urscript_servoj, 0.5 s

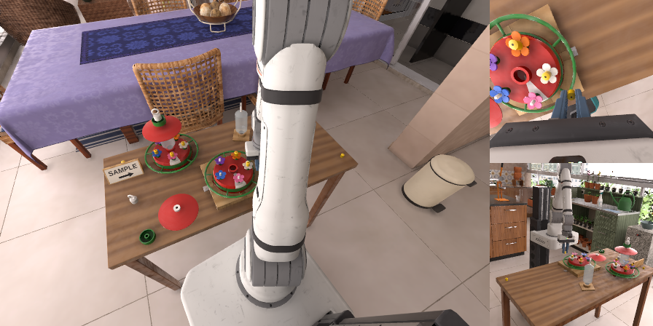R joints 31 17 137 -1 25 -5, 362 -182 116, 0 -1 -100, -42 -91 1, 14. Torso joints 476. Base. Head -31 52. Camera -12 112 740, 53 -32 -79, -51 -86 0
servoj([0.5361, 0.3034, 2.3897, -0.0201, 0.4380, -0.0851])
rq_move(224)
set_torso([0.476])
set_base([0.000, 0.000, 0.0000])
set_head([-0.5400, 0.9063])

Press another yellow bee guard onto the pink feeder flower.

servoj([0.3116, 0.2524, 2.4334, 0.0179, 0.4525, 0.1048])
rq_move(255)
set_base([0.000, 0.000, -0.0002])
set_head([-0.5383, 0.9069])
